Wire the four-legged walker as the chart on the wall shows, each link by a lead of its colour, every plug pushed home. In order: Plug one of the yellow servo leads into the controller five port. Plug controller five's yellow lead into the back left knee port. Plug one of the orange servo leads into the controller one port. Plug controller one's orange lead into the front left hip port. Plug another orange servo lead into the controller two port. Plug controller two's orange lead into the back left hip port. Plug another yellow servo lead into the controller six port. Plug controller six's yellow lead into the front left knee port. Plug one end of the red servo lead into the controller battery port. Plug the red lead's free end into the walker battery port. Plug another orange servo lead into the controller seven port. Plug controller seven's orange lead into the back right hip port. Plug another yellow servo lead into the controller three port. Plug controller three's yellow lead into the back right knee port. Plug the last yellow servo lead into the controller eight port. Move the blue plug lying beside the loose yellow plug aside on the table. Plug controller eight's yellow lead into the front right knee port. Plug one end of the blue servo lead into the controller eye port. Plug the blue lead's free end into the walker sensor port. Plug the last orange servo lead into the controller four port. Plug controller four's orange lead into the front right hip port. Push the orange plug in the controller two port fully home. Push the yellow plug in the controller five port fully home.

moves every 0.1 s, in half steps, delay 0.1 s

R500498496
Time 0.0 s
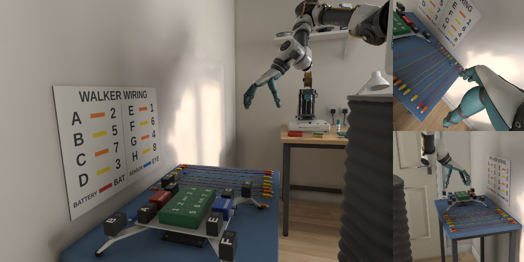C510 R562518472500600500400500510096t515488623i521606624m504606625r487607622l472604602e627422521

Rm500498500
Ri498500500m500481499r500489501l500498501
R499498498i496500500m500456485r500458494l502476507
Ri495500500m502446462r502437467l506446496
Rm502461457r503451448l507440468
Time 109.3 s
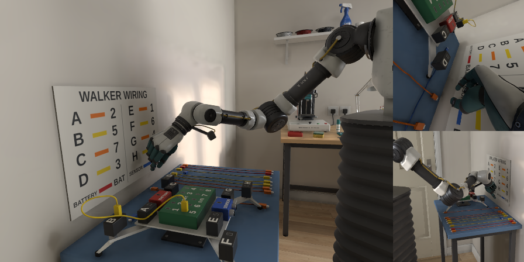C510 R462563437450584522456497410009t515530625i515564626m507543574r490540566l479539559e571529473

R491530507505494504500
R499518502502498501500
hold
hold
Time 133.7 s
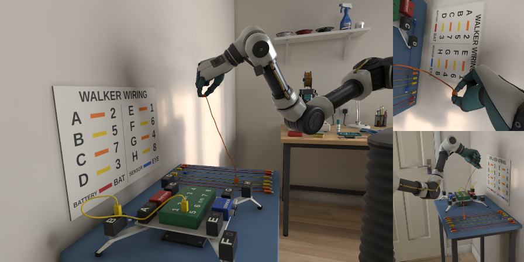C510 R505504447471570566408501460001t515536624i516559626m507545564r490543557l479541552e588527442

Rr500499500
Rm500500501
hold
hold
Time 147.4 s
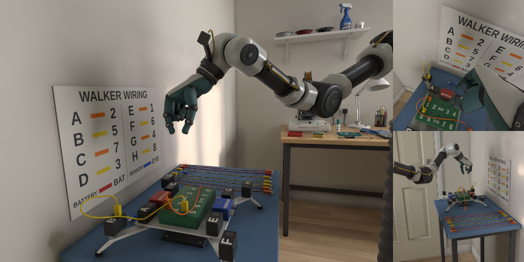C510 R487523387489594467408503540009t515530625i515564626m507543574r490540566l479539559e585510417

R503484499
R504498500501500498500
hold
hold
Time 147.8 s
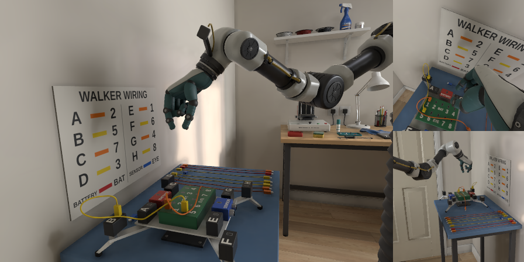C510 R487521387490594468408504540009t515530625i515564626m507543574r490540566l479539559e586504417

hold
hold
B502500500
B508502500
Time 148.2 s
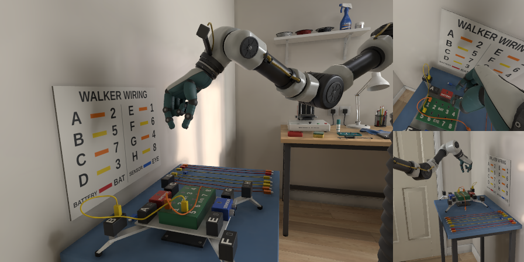C510 R487521387490594468408504540009t515530625i515564626m507543574r490540566l479539559e586504416

B516504500
B525506500
B533507500
B539509499
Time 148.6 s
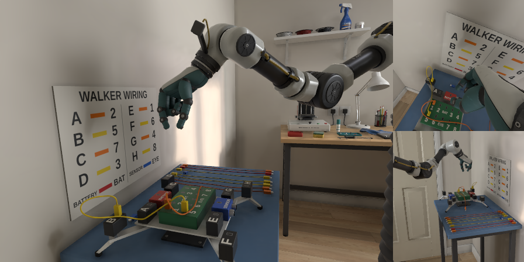C510 R483520381490594468408504540009t515530625i515564626m507543574r490540566l479539559e583504411

B543510499
B543510500
B541509500
B537508500
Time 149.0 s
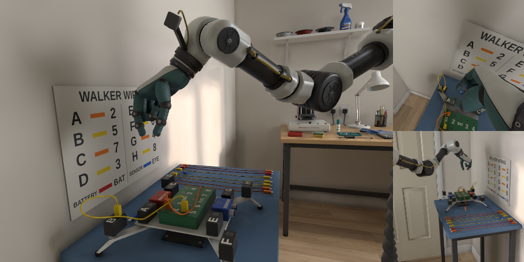C510 R472521366490594468408504540009t515530625i515564626m507543574r490540566l479539559e573504397

B532507499
B525505500
B516503500
hold
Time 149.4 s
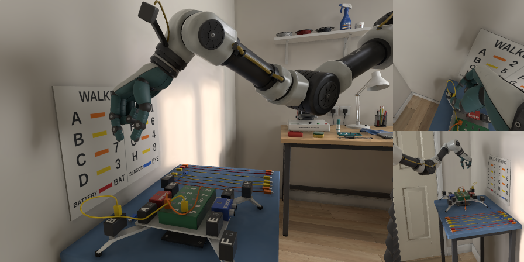C510 R464521356490594468408504540009t515530625i515564626m507543574r490540566l479539559e565505387

hold
hold
hold
hold
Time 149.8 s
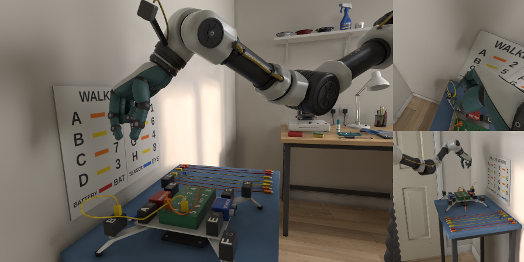C510 R465520357490594468408504540009t515530625i515564626m507543574r490540566l479539559e564505386

hold
hold
hold
hold
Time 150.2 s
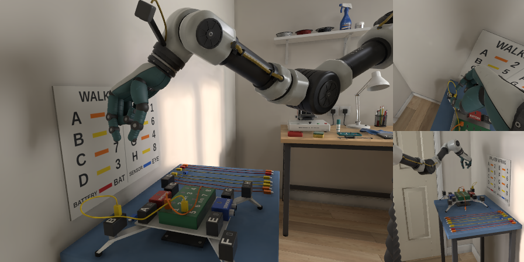C510 R464521355490594468408504540009t515530625i515564626m507543574r490540566l479539559e564504385

E497499
E479496
E449490
E415484
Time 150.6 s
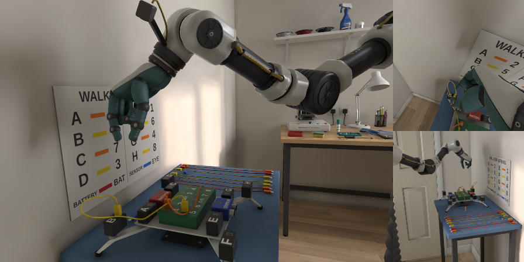C510 R464521356490594468408504540009t515530625i515564626m507543574r490540566l479539559e564504385

E390479
E381477
E392479
E421485
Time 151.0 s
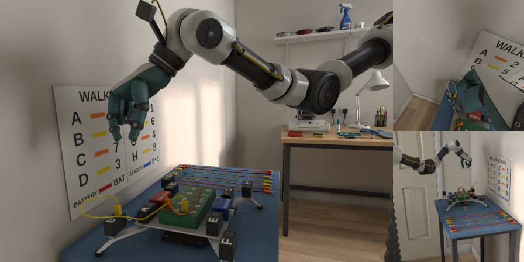C510 R464521356490594468408504540009t515530625i515564626m507543574r490540566l479539559e564504385

hold
hold
R504496499
hold
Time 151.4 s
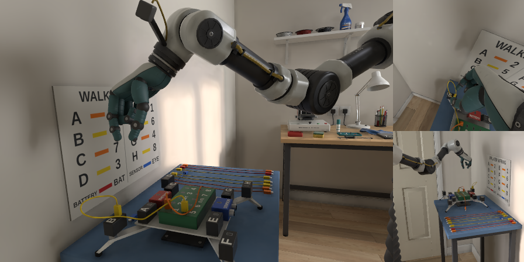C510 R464521356490594468408504540009t515530625i515564626m507543574r490540566l479539559e564504385

hold
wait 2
R515508513502500500500
R527522531503500497500
R540538552508502492500
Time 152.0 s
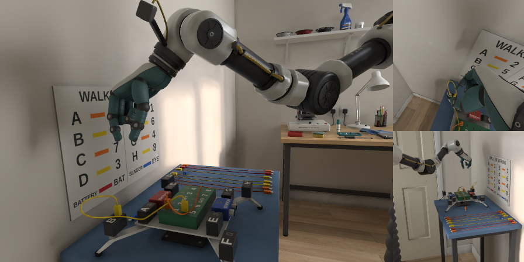C510 R465521356490594468408504540009t515530625i515564626m507543574r490540566l479539559e564505386

R549544565512504489500
R557550571517506486500
R557550571521506483500
R557550571522506481500
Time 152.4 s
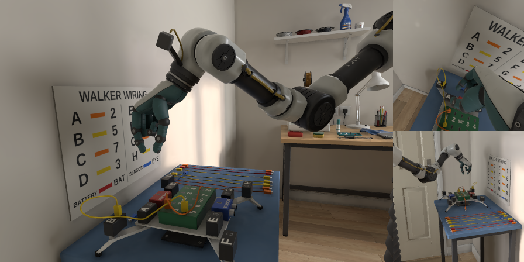C510 R475532371497597478410507543009t515530625i515564626m507543574r490540566l479539559e569518398

R557548573522506481500
R558548575521506485500
R558548575522504487500
R557548573520504487500
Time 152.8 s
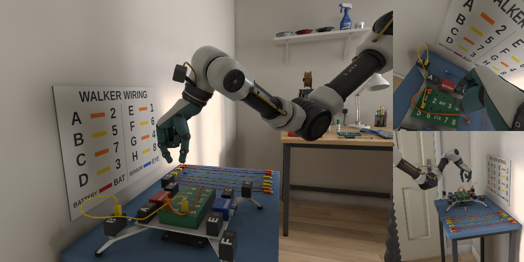C510 R487543386507599492413510548009t515530625i515564626m507543574r490540566l479539559e574526409

R557548573518504490500
R557552573515504493500
R556554574511502493500
R553554570507502494500
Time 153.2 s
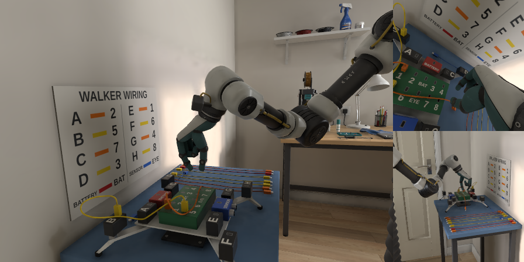C510 R497552399513599503415510551009t515530625i515564626m507543574r490540566l479539559e579531421

R547554561
R534546542
R519532522
R508514506
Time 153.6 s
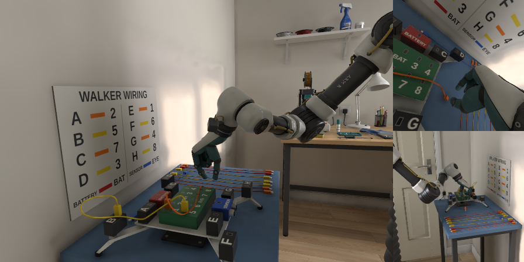C510 R506564412515599506415510552009t515530625i515564626m507543574r490540566l479539559e587532439

hold
hold
hold
hold
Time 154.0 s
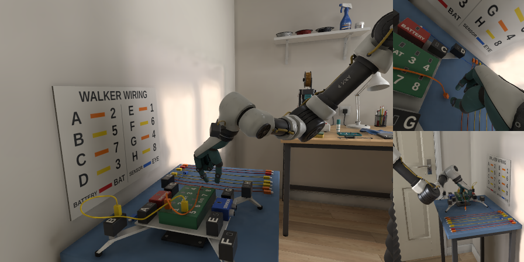C510 R507566413516599505415510552009t515530625i515564626m507543574r490540566l479539559e588532440

hold
R500498498
hold
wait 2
R506522499499498506500
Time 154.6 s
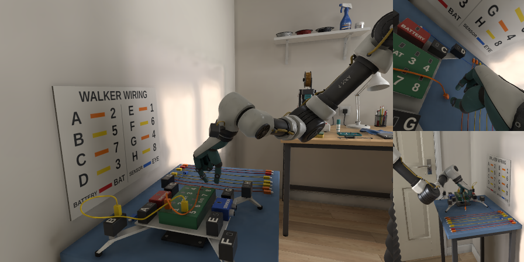C510 R506566413516599505415510552009t515530625i515564626m507543574r490540566l479539559e588532440

R510548498498496511500
R512554499
R508540500
R504528499
